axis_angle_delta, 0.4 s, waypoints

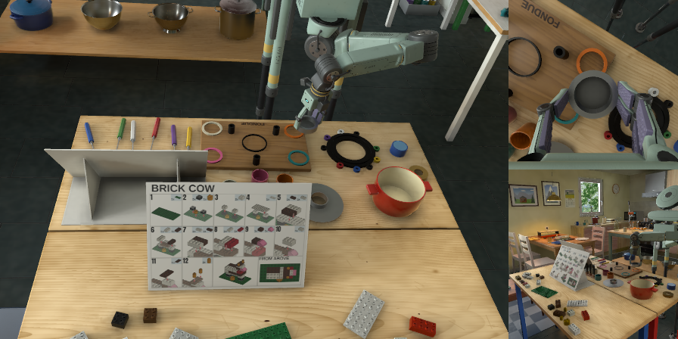R 509 -80 107, -15 -7 -99, -48 88 1, 77. Base. Camera 1750 -464 1139, -69 12 -71, 8 99 9

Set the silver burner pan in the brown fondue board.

position: 1.9 -14.8 -0.2; rotation: -0.97 -0.21 -0.08 0.7; gripper: 6.8
base: 0.0 0.0 0.0
